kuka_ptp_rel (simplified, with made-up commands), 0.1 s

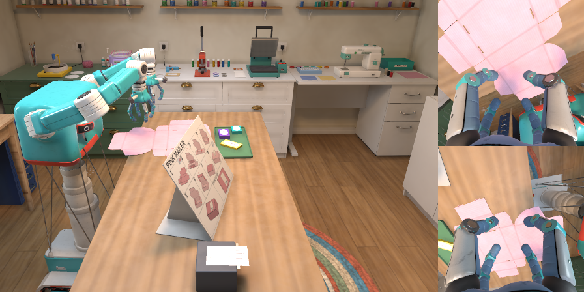R joints 107 48 -67 96 -68 101 129, 392 -119 205, 3 0 -100, -58 82 -1, 59, tips 0 -36 123, 36 0 123, 0 36 123, -36 0 123. L joints 108 49 -67 97 -67 101 7, 384 115 209, 3 0 -100, 37 -93 1, 59, tips 0 36 123, 37 0 123, 0 -37 123, -36 0 123. Torso joints 340. Base. Camera 795 -1576 773, -4 90 -43, 100 5 1

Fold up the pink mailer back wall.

R: PTP_REL {A1 0.57, A2 0.44, A3 0.38, A4 1.79, A5 0.50, A6 -0.04, A7 1.62}
R: GRIP(59.4)
L: PTP_REL {A1 0.32, A2 1.02, A3 0.51, A4 2.17, A5 0.54, A6 -0.17, A7 1.39}
L: GRIP(59.8)
SET_base({forward -0.4, left -2.4, turn_left 2.35})
